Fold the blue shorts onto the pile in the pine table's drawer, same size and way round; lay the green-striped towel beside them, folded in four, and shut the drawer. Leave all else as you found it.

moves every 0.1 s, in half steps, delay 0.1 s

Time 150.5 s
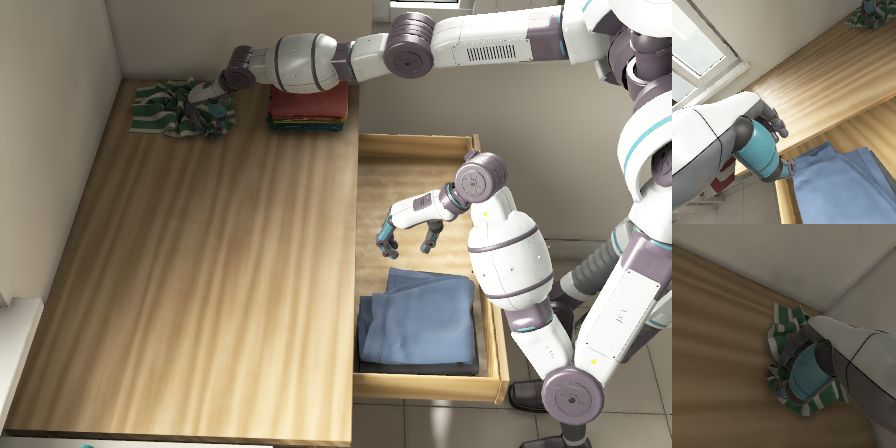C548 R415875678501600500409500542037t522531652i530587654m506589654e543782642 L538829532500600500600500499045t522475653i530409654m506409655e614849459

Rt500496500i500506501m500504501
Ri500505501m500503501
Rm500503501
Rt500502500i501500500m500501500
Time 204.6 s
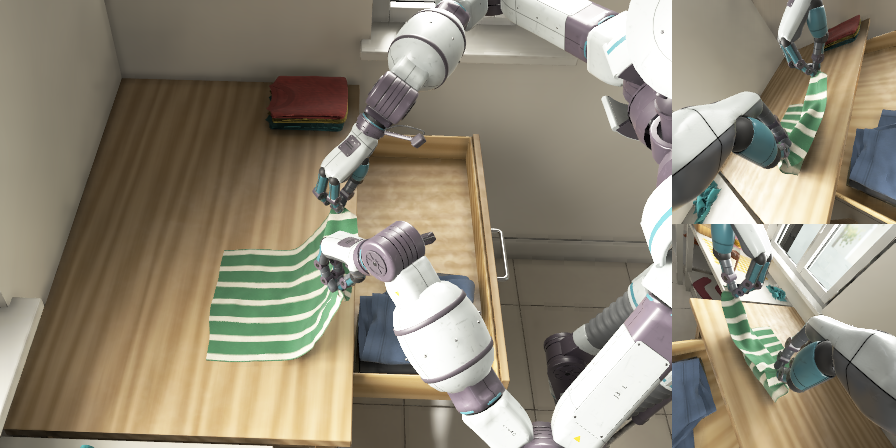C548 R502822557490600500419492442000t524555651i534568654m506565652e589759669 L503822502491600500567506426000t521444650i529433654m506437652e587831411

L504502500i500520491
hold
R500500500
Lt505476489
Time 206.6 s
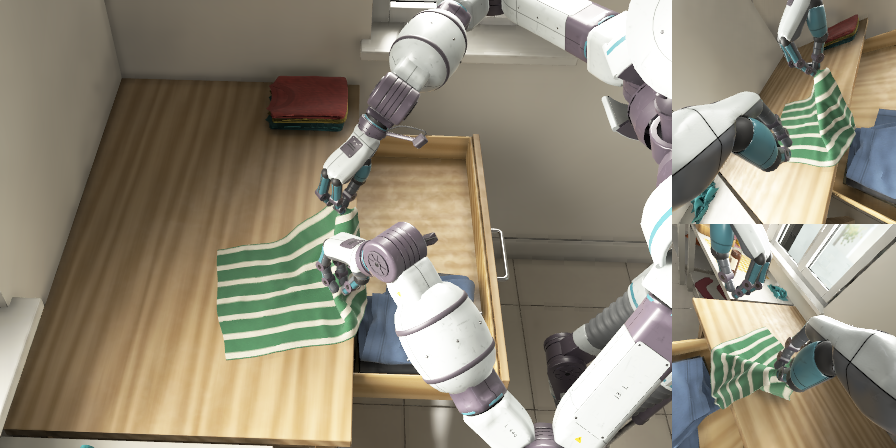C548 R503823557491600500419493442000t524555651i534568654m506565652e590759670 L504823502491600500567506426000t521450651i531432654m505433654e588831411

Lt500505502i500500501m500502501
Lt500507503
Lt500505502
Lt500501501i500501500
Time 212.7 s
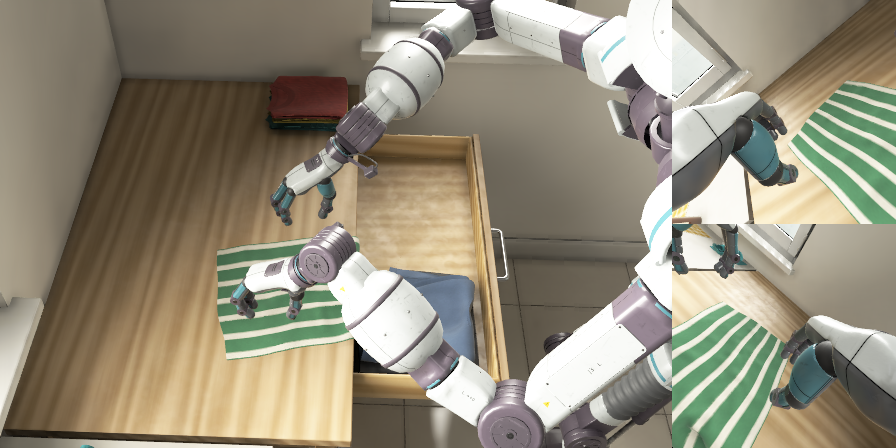C548 R481847570494600498403494478061t522517653i530598655m506598654e585771664 L466843502498600499598502482061t522483653i529402654m505402655e578834433

R415518497502506496500e444506453 L472538501502480501500
R420522497501506498500e450508454 L475538500500480500500
R426528498501506498500e454512454 L478536502500482500500
R430528498501504498500 L482534504500482500500
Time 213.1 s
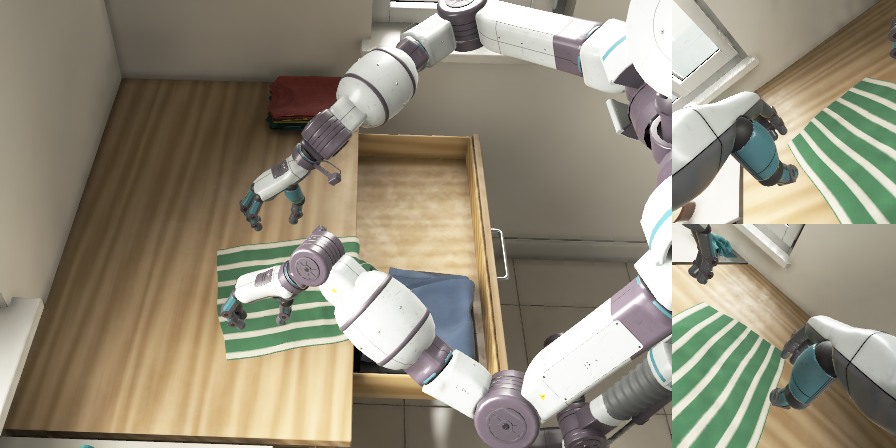C548 R464851569497600499402497481061t522517653i530598655m506598654e574773655 L461851503499600500600501496061t522483653i529402654m505402655e578835439

R436530499501504498500 L485534503501484498500e497502514
R442530498501504498500 L487532502501486498500e490496501
R448532499501504498500 L487528499500486500500e488490493
R455528498 L488524500500488500500e492492498
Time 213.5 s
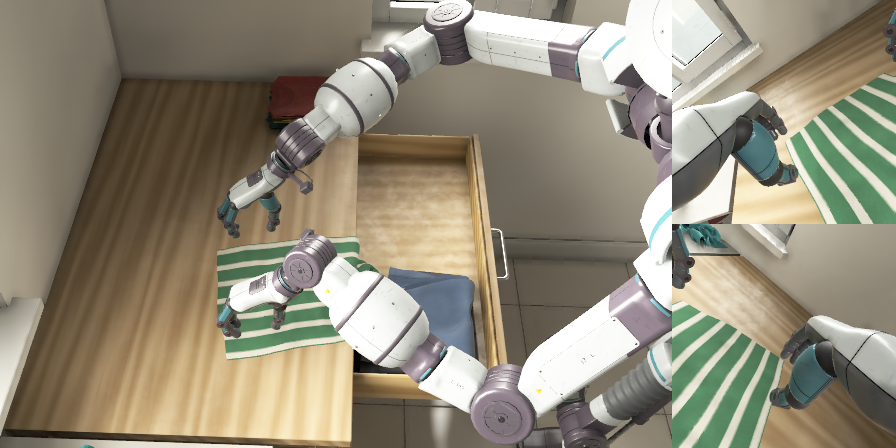C548 R451857568500600499401499484061t522517653i530598655m506598654e566776646 L458858503500600500600500507061t522483653i529402654m505402655e577835442

R463526498502504501500 L491520500500490500500
R475520500 L495518502500492500500
hold
R496502503500500500500
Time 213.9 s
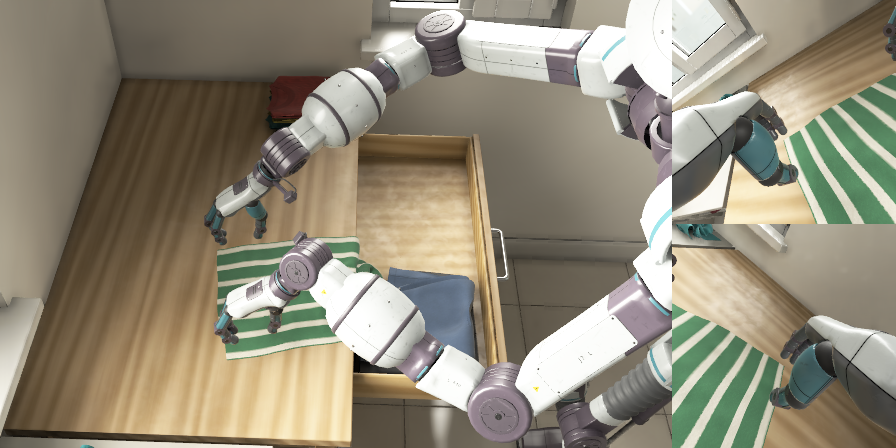C548 R445862568500600500401500486061t522517653i530598655m506598654e561778639 L456862503500600500599500514061t522483653i529402654m505402655e576835443

hold
hold
R511500501t500503500i500498500m500498500 L509500500t500498500i500501500m500502499
R521500503t500506500i500495500m500495500 L519500503t500495500i500505500m500506499
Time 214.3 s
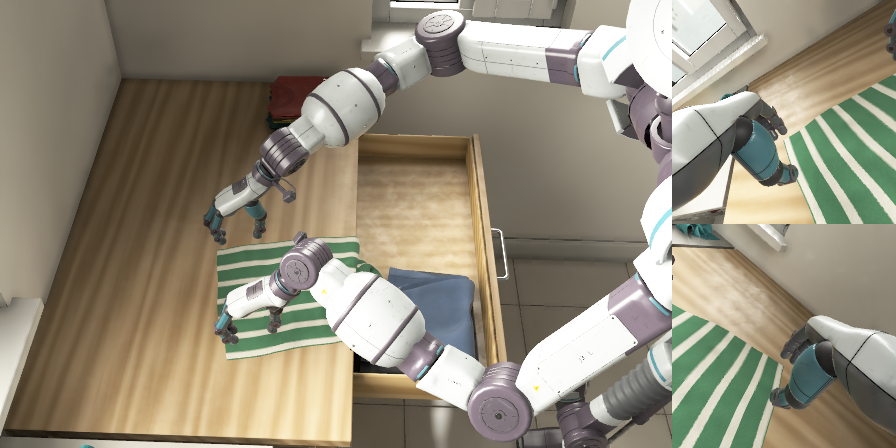C548 R445861568500600500401500486061t522517653i530598655m506598654e561778638 L456861503500600500599500514061t522483653i529402654m505402655e576835443

R530500503i500495500m500495500 L528498507m500505500
R535498503t500505500i500495500m500495500 L532496508t500496500i500504500m500504500
R537498504m500499500 L536498509t500496500i500504500m500503500
R541498504t500513498i500491499m500496499e520492527 L539502508t500501500i500499500m501500500
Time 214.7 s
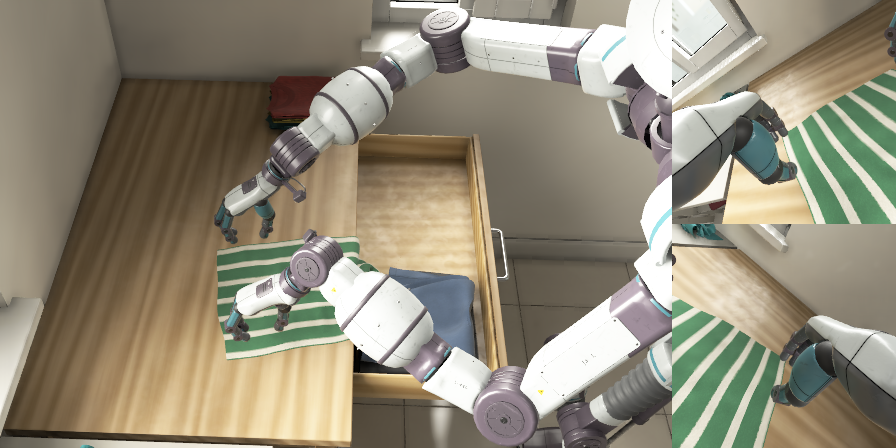C548 R451861569500600500401500486048t522524654i530592655m506592654e564779642 L462861504500600500599500514050t522478653i529407654m505408654e578837442

R544500504t500501500i500499500m500499500 L543500510t500494500i500504500m500503500
R547500505 L544498511t499500500i500501500m500501500
R549502506 L548500513500502500500t500497500
R552500506501502498500 L548500513t499500500e525514488
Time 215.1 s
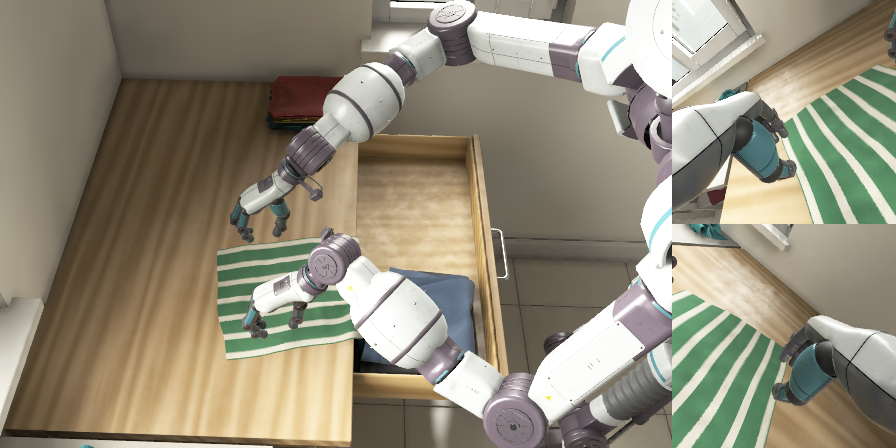C548 R460861570500600500401500486044t522527653i530590655m506591654e569778648 L470861506499600500599501514045t521475653i529410654m506410654e583840441

R554502505 L551504512t500499500e525514488
R554504505 L551504512t500501500e525514491
R554506505 L551506512t500501500
R553506507 L551506512t500501500
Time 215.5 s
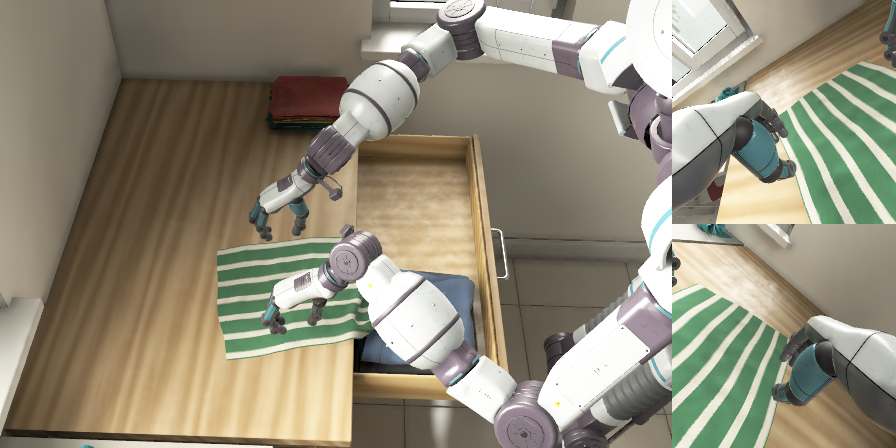C548 R471862571500600500401500487045t522526653i530591655m506591654e575778654 L481862509499600500599501513045t521475653i529409654m506410654e589844439

R553510507e528498524 L551510512t500499500
R550514505e527498522 L549514511
R546518503e524502518 L543518510
R541524504e522506514 L538524510
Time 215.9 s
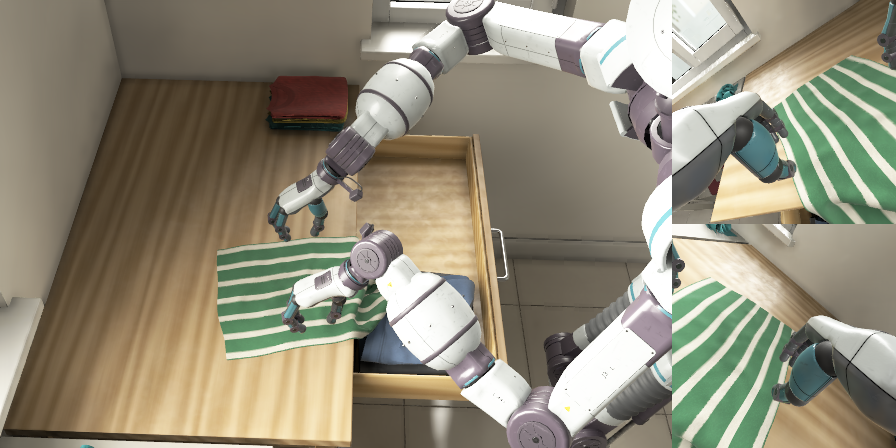C548 R481864572500600500401500487045t522526653i530591655m506591654e581778659 L490864511499600500599501513045t521475653i529409654m506410654e595847438

R535532503 L530532507
R523534504 L522536505500502500500
R513534501 L512534502
R506536501 L506536501
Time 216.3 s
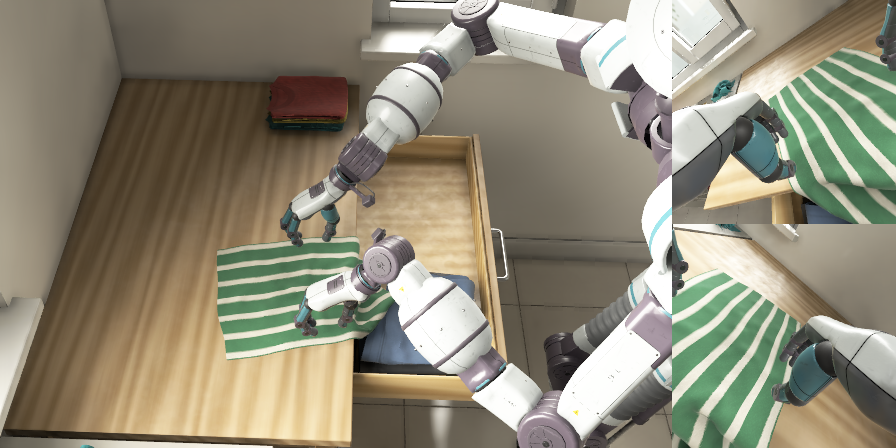C548 R487870573500600500401500487045t522526653i530591655m506591654e585780661 L496870512499600500599501512045t521474653i529409654m506410654e601850437

R503532499500502500500 L502530501
R502526501 L500526500
R502516501
R500506500 Lt501500500
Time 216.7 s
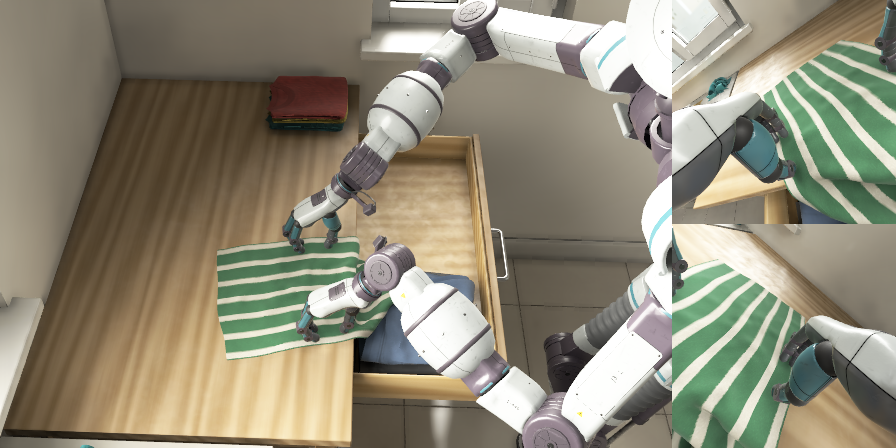C548 R488875573500600500401500488045t522525653i530591655m506591654e585783660 L496875513499600500599501512045t521475653i529409654m506410654e603851437

hold
Rt499499500
hold
L500508500t500501501
R498506499t499500500 L498508499t500499500i500502500m500502500
R496506500t500508498i500495499m500497499 L496508498t501492499i500505500
R494508499t501519496i500488497m500494498 L494508499t502480496i500512498m500506499
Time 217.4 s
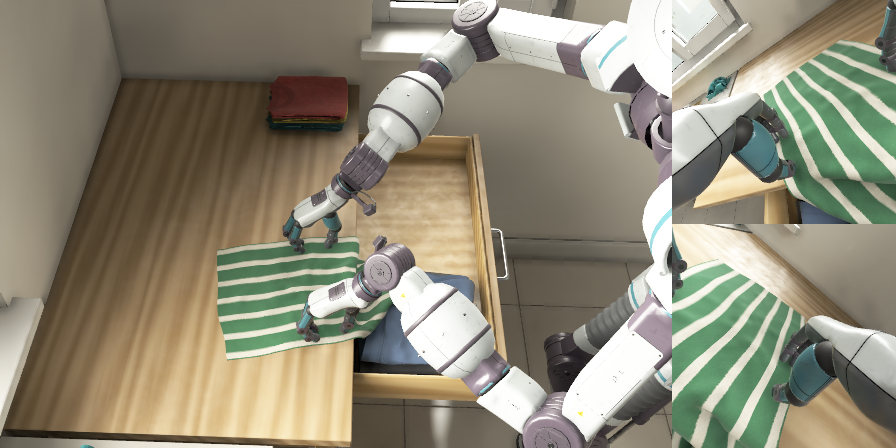C548 R488875573500600500401500488045t521526653i530591655m506591654e585783660 L497875513500600501599500512043t521474653i529410654m506411654e603851437

Rt503529492i500481495m500490497 L494508499t503469491i500519495m500510497
R496506500t503526492i500482496m500491498 L494508499t502473492i500518495m500511497
R496502500t502518494i500487497m500492499 L496504500i500512497m500508499
R496500500t500509498i500491499m500494500 L496502500t501492498i500507499m500506500
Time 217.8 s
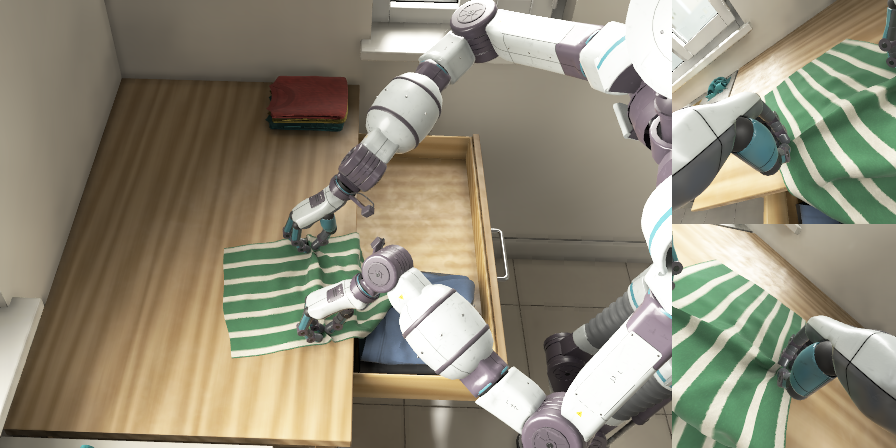C548 R487876573500600500401500488002t524554646i530573650m506580651e585784659 L495876512499600500599501512000t524446646i529428650m506422651e603851437

R494500499m500495500 L496500500t500495500i500506499
Rt500509498i499490498m500495500 L494502499i500506499m500503501
R493502501t500506499i499492498 L494502499t500499501i500505499
R493502501t500505499i500493498m500497500 L494502499t500501501i500504500m500502501
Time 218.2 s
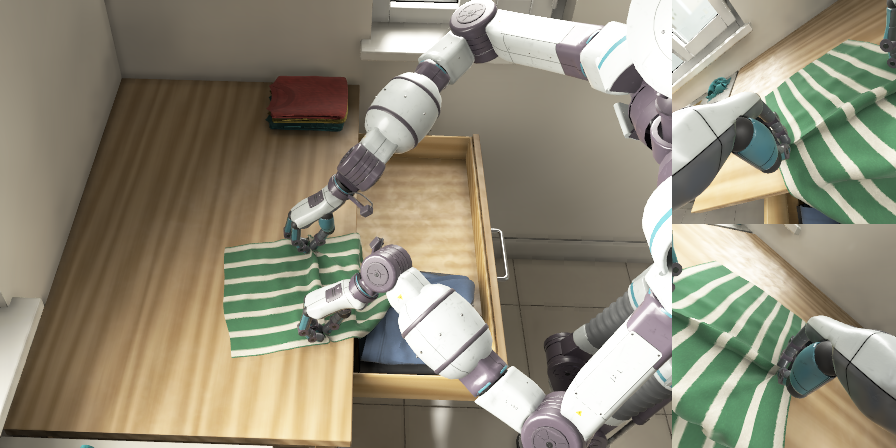C548 R486876572500600500401500488000t523554648i530572652m506574652e584784659 L495875512499600500599501512000t523445648i530429652m506427652e603851437

R493504501t500501501i500495499m500499501 L494504499t499503502i500502500m500500501
R493504501t500502500i500494499m500499501 L494504499t500501501i500503500m500501501
L494504499i500501500
R495504502t501511496i500490497m500495499 L493504501t501493498i500505499m500502500
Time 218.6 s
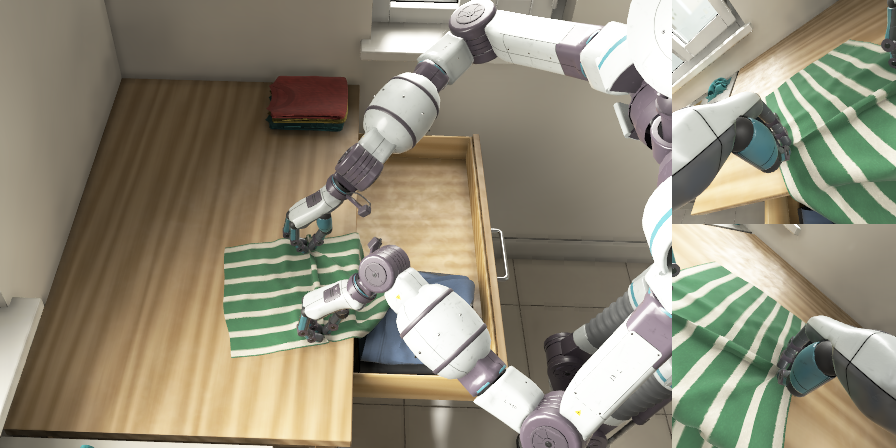C548 R485876572500600500401500488000t523552649i530570653m506572653e583784658 L494875512499600500599501512000t522448649i530431652m506430652e602850437

R493504501 L493504501t501490497i500507498m500503500e493496496
R493504501t502519493i499485495m501494498 L493504501t502483493i500512495m500505498
R493504501t502520492i499484494m501495498 L494504499t503481492i499514495m500506498
R493506501t502521491i499483493m500495498 L494504499t504482492i499514494
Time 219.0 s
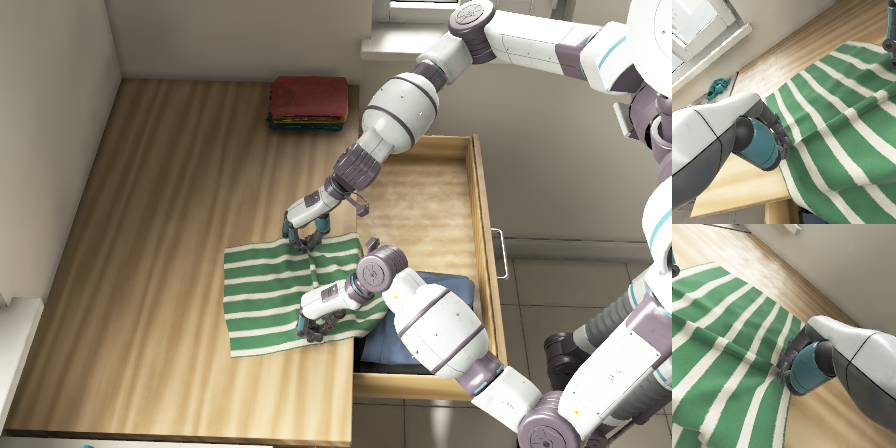C548 R484876572500600500401500488000t523553650i530570654m506568652e583784658 L492875512499600500599501512000t521444649i530433652m506434651e601850437

R493506501t502522490i499482492m500494498 L494504499t504482492m501504499
Lt505481492i500515494m501504499
Ri500481492
Rt503523490 Li499516493m500504498
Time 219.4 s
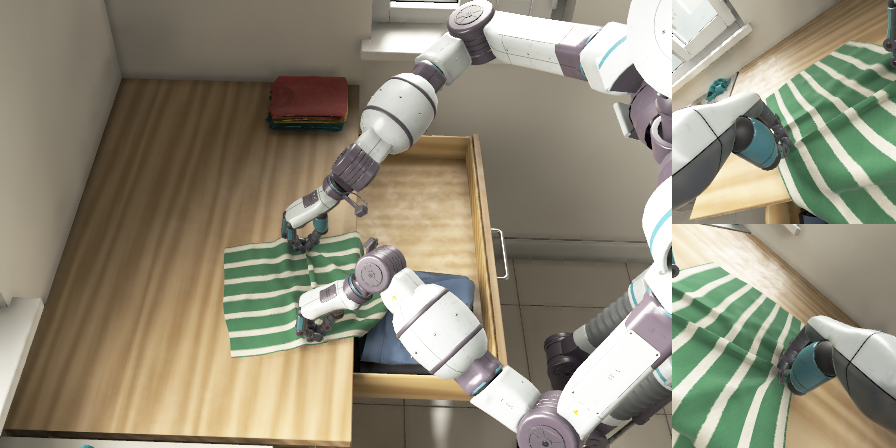C548 R483876572500600500401500488000t522553650i529570654m506566652e582784658 L492875512499600500599501512000t521443649i531433653m506436651e600850437

Lt504481491m500504498
Ri499481492m500495498 Li498517493
hold
Rm500494497
Ri499480492
Lt505480491
Rt503523490
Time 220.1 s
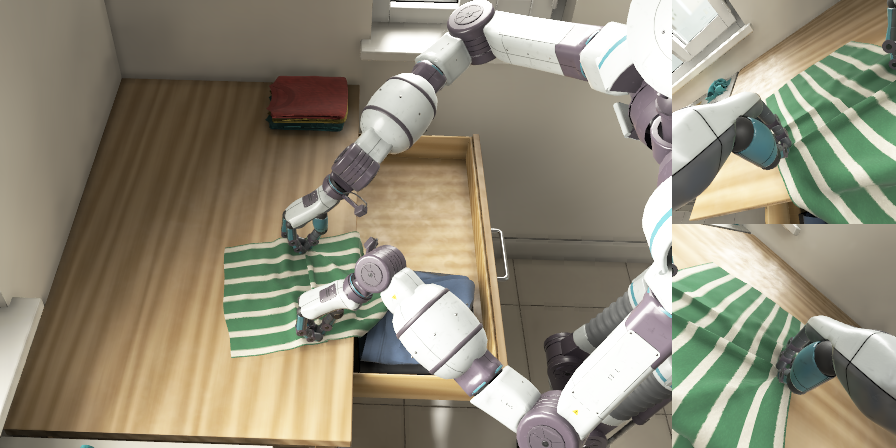C548 R483876572500600500401500488000t522555650i532568654m506566652e582784658 L492875512499600500599501512000t520443649i529433653m506436651e600850437

L498504499
R500500500m501494498e496490500 L498498499m500505498
R500492500i496481492e496488503 L498492499
R497482501t503523489m501493497 L500482500i500518492
R500476500 L500476500
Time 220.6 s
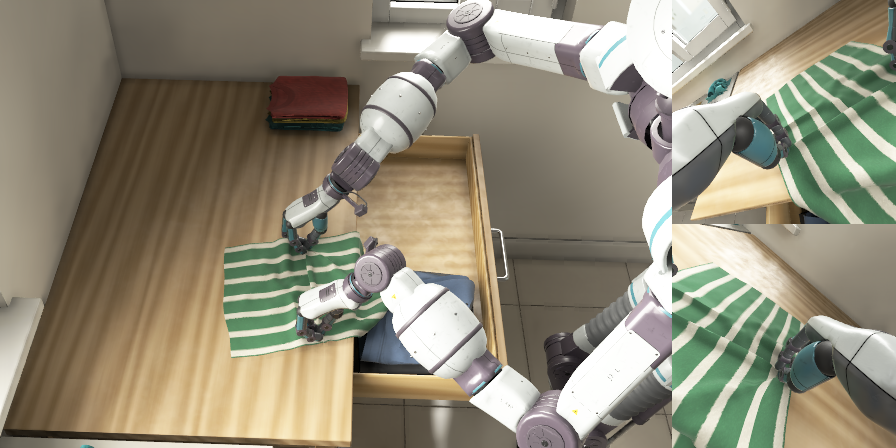C548 R483875572500600500401500488000t522555650i532568654m506566653e582783658 L491874512499600500599501512000t520443649i529432653m506437652e600849437

R500468500i499479491 L500470500t504480491
R502470501 L500470500t500509504i499498501m500497503
R500470500 L502470501t500506504i498501501m500500503
R500470500 L500470500t500504503m500502502
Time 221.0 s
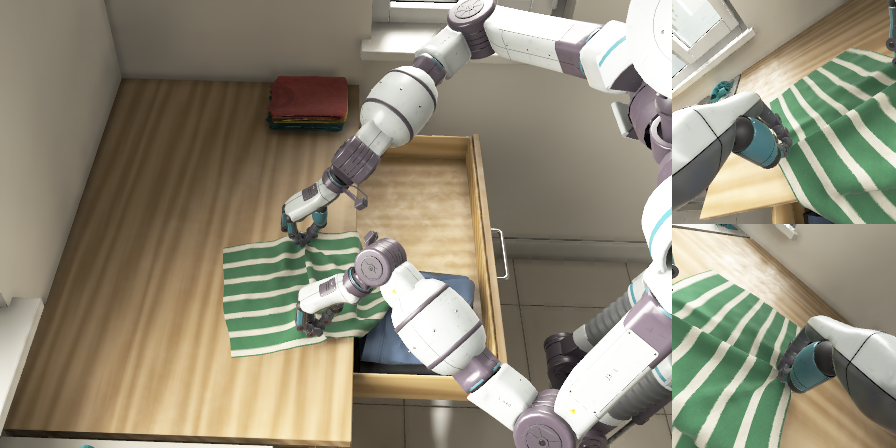C548 R483869572500600500401500488000t520555650i528569655m506566653e582781659 L492869512499600500599501512000t521444650i531432654m506436653e599849437

R500470500 L500472500t501499501i500504500m500505500
R500472500 L500474500t501496500i500505500
R500480500 L500482500t501499500i500501500m500499500
R500492500 Lt501500499i500501499m500498499
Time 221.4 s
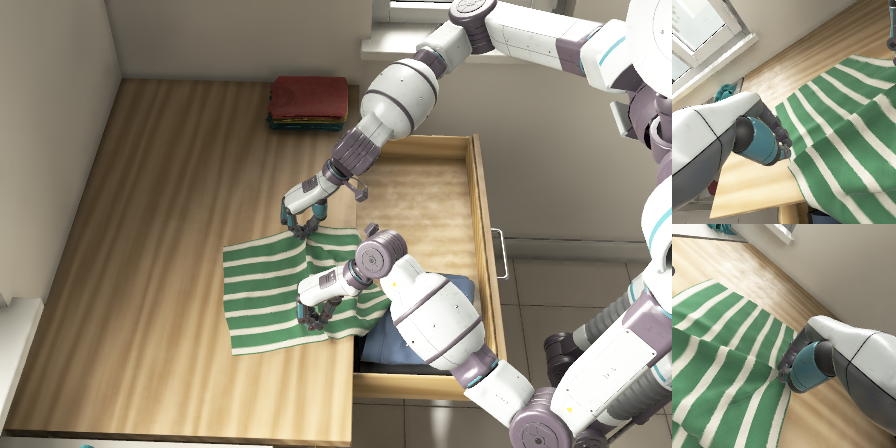C548 R483863572500600500401500488000t520555650i527569655m506566653e583778660 L492863512499600500599501512000t521448654i530433655m505438655e597848438

R500500500499500497500 Lt501500499i500501499
Lt501498499i500503499
Lt501496499i500504499m500501500
hold
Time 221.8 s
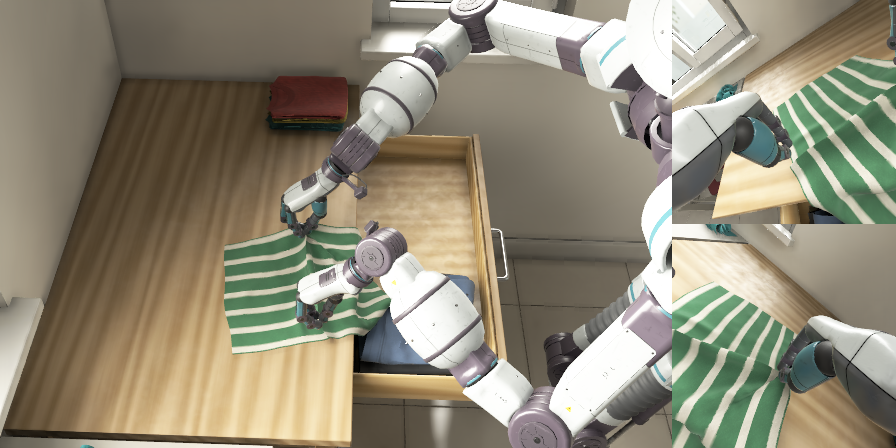C548 R483862572501600500401501488000t520555650i527569655m506566653e583778660 L492862512499600500599501512000t521449653i530433655m505436654e596848438

R500500500
L500500500t500497499i499503499
hold
R500500500
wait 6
L502500501m500500499
Lt501503500i500497500m500494500
L503502504500498500500t500517501i501482502m500487501
Rt505523490i501479491 L504502505t501527501i500479501m500475501
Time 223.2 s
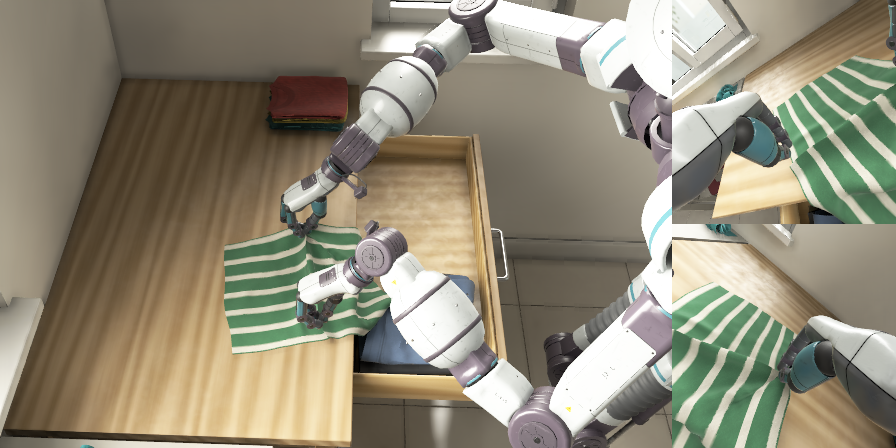C548 R483862572501600500401501488000t520555650i527569655m506566653e583778660 L492862512499600500599501512000t521449653i530433655m505435654e596848438

R500502500t503510495i502490495m500501499 L506502506t500525500i500479499m501481499
R502504501t502485502i503510500m500516502 L504500505500498500500i500487498m500484499
R502504501500498500500t502468503i502522500m500526502 L504502505m500491500
R502506501t501464503i500523500m500521501 L504502505500498500500
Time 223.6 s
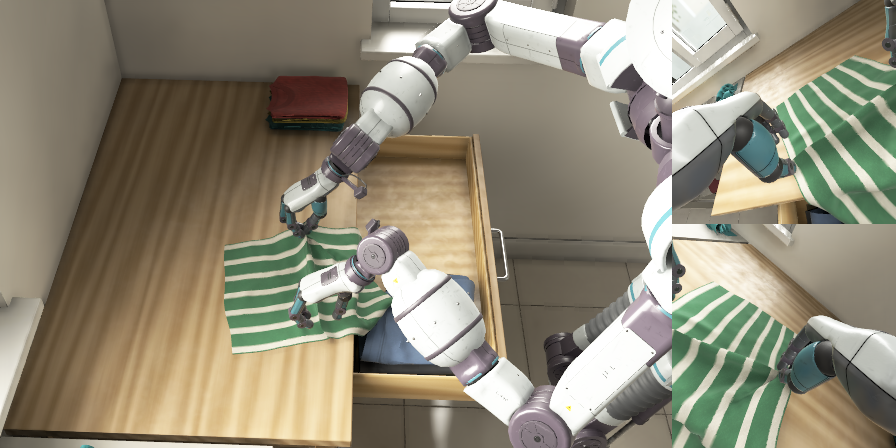C548 R483862572501600500401501488000t520554650i529570654m506571653e583778660 L493862513499600500599501513046t521476653i530409655m506411654e597848439

R500506500500498500500t500478501i500517500m500514500 L506502506
R502508501500496500500t500492500 L505502507500498500500
R502506501t500499500m500503500 L505502507
R502508501 L506502506500498500500
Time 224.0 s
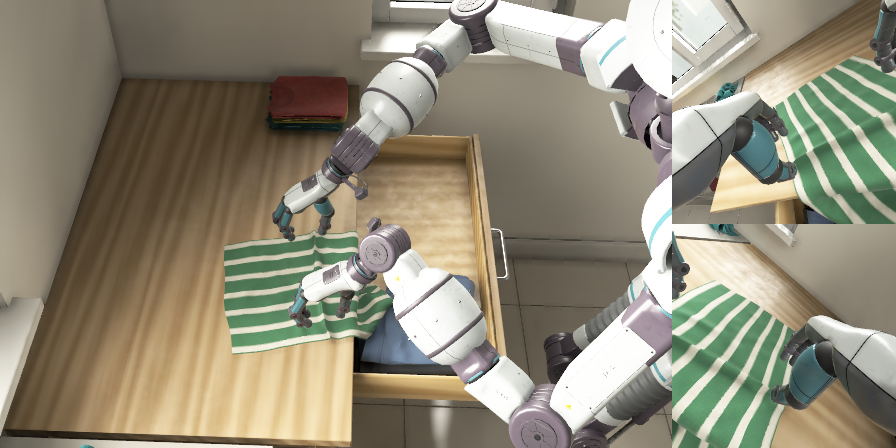C548 R483863572501600500401501486054t521520653i530595654m506595654e583778660 L493863514499600500599501515052t521478653i530406654m506406654e597849440

R502506501500498500500 L506500506500498500500
R502508501500496500500 L504502505
R501506503 L503500506498498499500
R499506502500498500500 L504502505
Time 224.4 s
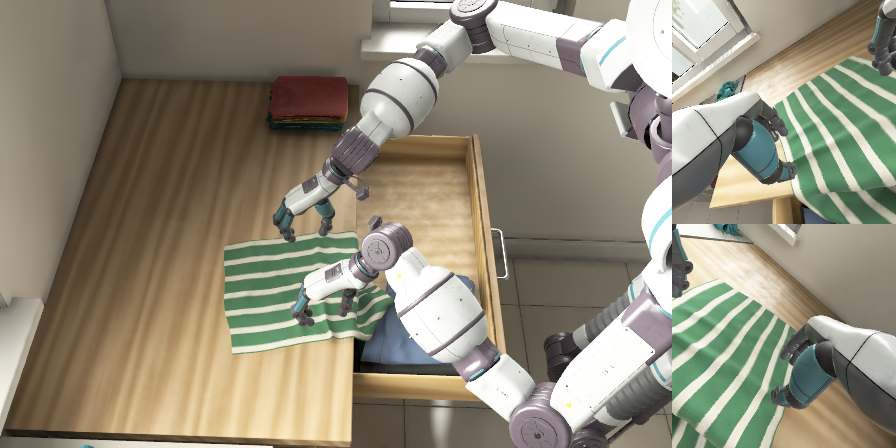C548 R484865572501600500401501484055t521520653i530595654m506595654e583778661 L495863515499600500599501516052t521478653i530406654m506406654e598849441

R500504500 L502500505500498500500
R500504500 L503502504
R501506498 L504504502
R500508500 L502510501
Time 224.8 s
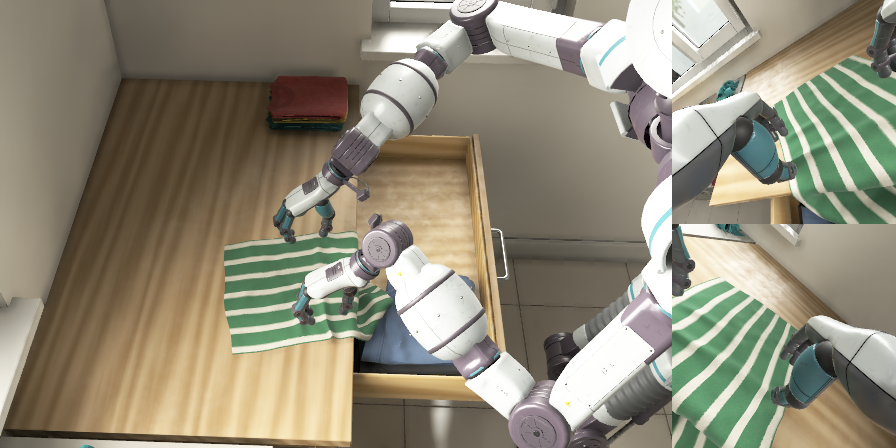C548 R484866573501600500401501483055t521520653i530595654m506595654e583779660 L495863516499600500599501517052t521478653i530406654m506406654e598849442

R502512501 L500514500
R500512500 L500518500
R500514500 L502518501
R500516500 L502522501
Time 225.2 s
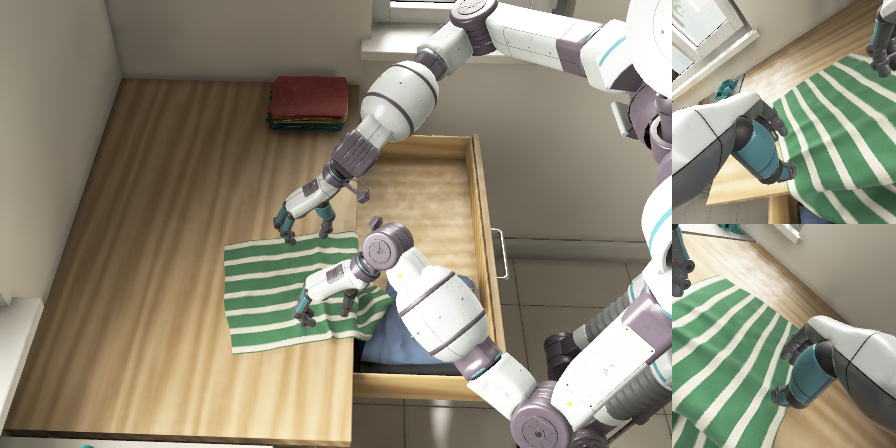C548 R484868573501600500401501483055t521520653i530595654m506595654e584780660 L495865516499600500599501517052t521478653i530406654m506406654e599850442

R502518501 L502522501
R502518501 L502524501
R502518501 L502522501
R500518500 L500520500
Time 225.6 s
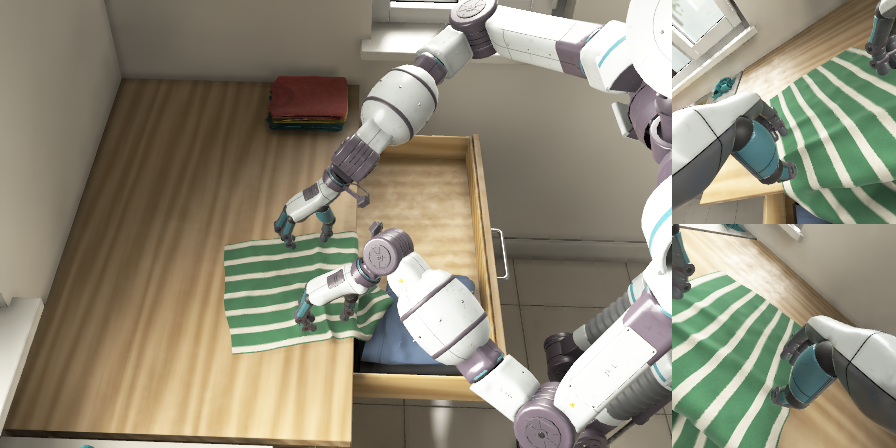C548 R484871573501600500401501483055t521520653i530595654m506595654e584781660 L496870517499600500599501517052t521478653i530406654m506406654e601851442

R500516500 L500518500
R500514500 L500518500e503500495
R502512501 L502516501
R502510501 L500512500
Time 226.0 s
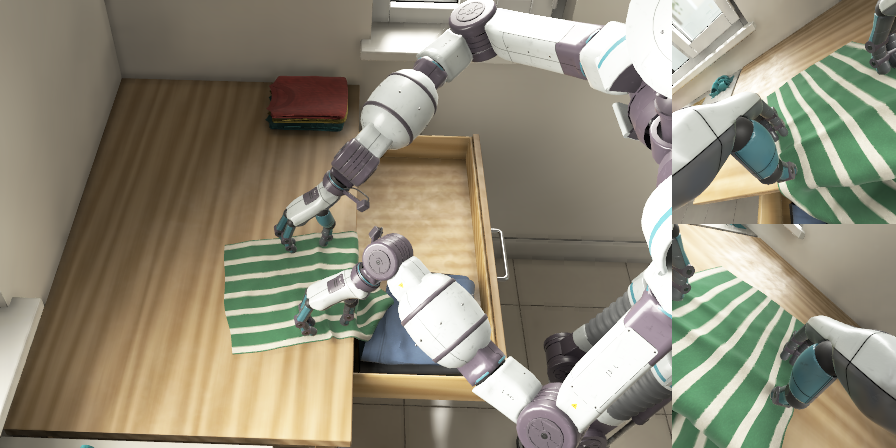C548 R484875573501600500401501483055t521520653i530595654m506595654e584783659 L496874517499600500599501517052t521478653i530406654m506406654e602851442

R502506501 L502508501
Lt501500500
hold
hold
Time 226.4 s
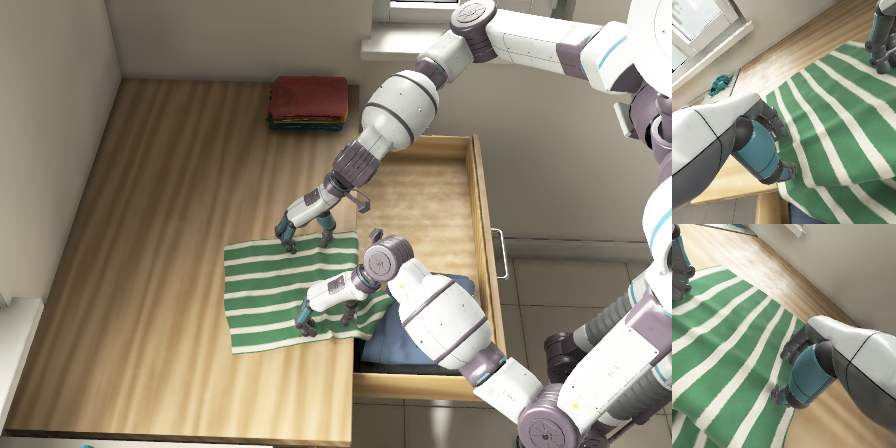C548 R484875573501600500401501483055t521520653i530596654m506595654e584784659 L496875517499600500599501517052t521478653i530406654m506405654e602851442

Lm500501500
R497504501i500499500 L497506501
R493504501 L494506499
R487504499i500499501e489494494 L488506498
R482504499m500500501 L483506498
R479504497t500501500 L479506497t502499500
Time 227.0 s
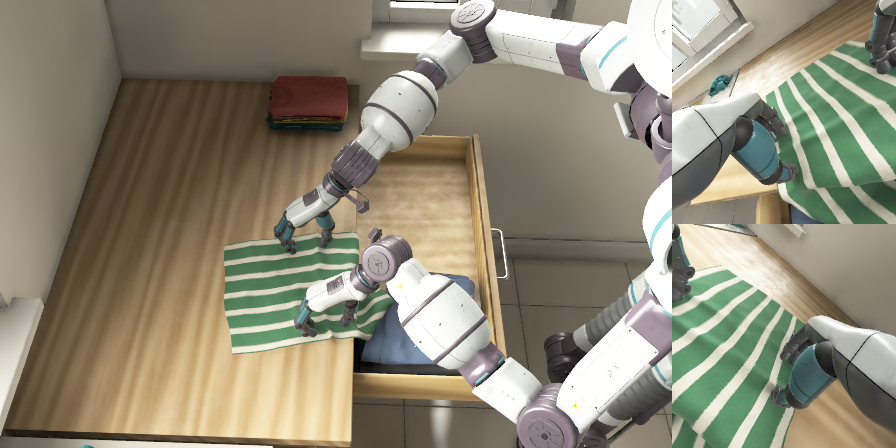C548 R483875573501600500401501483054t521520653i530594654m506595654e583783658 L495875517500600500599500517053t521480653i530406654m506407654e601851442

R479506497i501502500 L477506496m501499501
R477506496i501503500m500501500 L477506496t501498500
R476506498i501504500 L476506498
R476506498m500502500 L476506498t500497501m500498501
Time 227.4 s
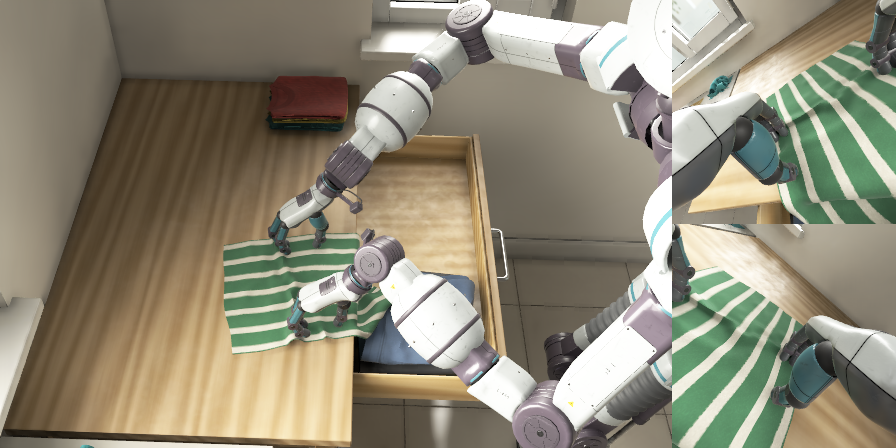C548 R479875572501600500401501483052t521521653i530593655m506594654e581783656 L491875516500600500599500517053t522480653i530406654m506407654e599850443

R478504499i500504500m500502500 L477506496m500497501
R480504498 L480508496t500496500
R483504498m499502500 L484508496m499498500
R488500498t500499500i500503500 L488504498m499498500
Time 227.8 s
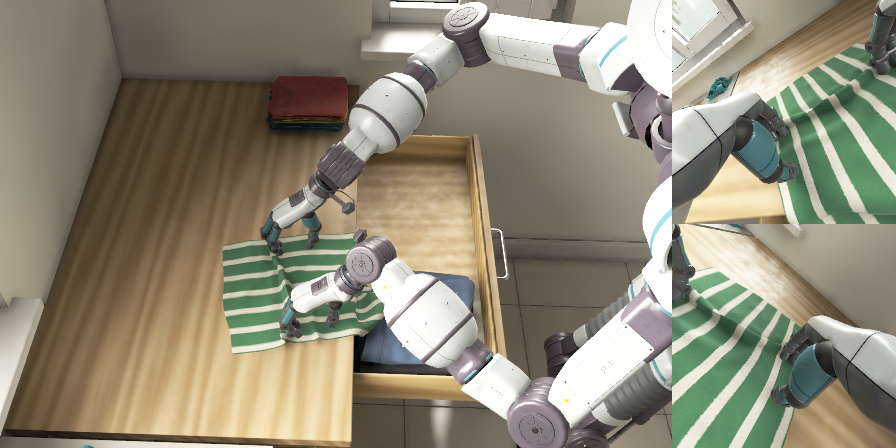C548 R475875572501600500401501483053t521521653i530595654m506595654e578784654 L487874516499600500599500517054t522480654i530406654m506406655e597849444

R493494501i500503501 L494496499
R495486502m500501501 L496488498
R497480501i500499500m501500500 L500482500
R504482500t500496500i500502499m501503500 L503484499t499504500i500497500m500498500
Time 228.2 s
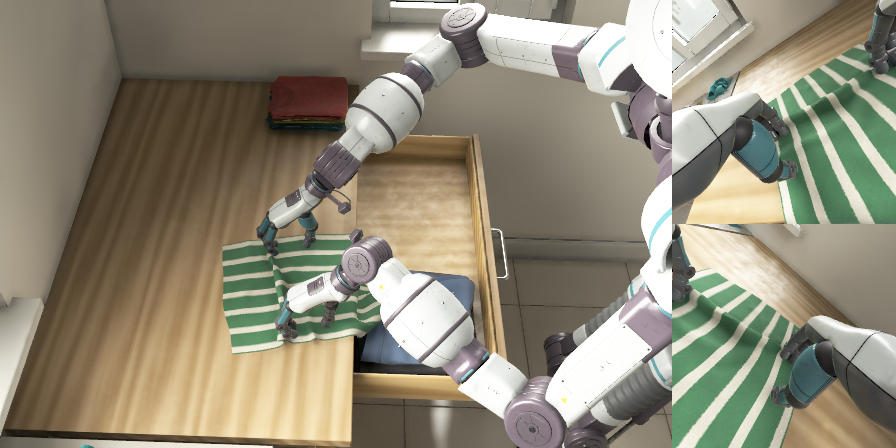C548 R474874572501600500401501483056t521521653i530598655m505597654e578783654 L485874515499600500599501517051t522477654i530406654m506404655e596849444

R513492501t500492500i500505500m500506500 L508492502t499508500i500493501m500495500
R521498503500504500500t500490500i500509500m500509500e509494512 L512498502500502500500t500511500i500491501m500492500e501500489
R526500503500506500500 L516500504500504500500t500508500i500493500
R528500504500506500500 L517500502500506500500
